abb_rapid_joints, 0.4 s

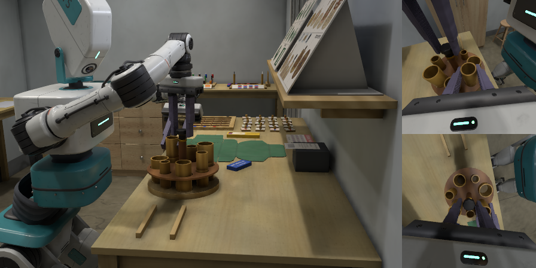R joints 114 14 -80 89 -66 105 -162, 393 -15 172, 0 0 -100, -88 47 0, 44. L joints 92 59 -82 120 -46 56 -48, 351 38 119, -14 -81 -57, -98 17 0, 42. Torso joints 192. Base. Camera 579 -1248 458, -10 97 -23, 99 10 -2
T_ROB_R: MoveAbsJ [114.2,13.8,-80.1,88.9,-65.9,104.9,-161.6], vmax, fine, tool0;
T_ROB_R: g_MoveTo 44.1;
T_ROB_L: MoveAbsJ [91.7,58.9,-82.0,119.6,-46.3,56.4,-48.4], vmax, fine, tool0;
T_ROB_L: g_MoveTo 42.1;
Set_torso [192.2];
Set_base [0.0,0.0,0.0];

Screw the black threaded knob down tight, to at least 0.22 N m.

T_ROB_R: g_MoveTo 24.1;
T_ROB_L: g_MoveTo 38.6;
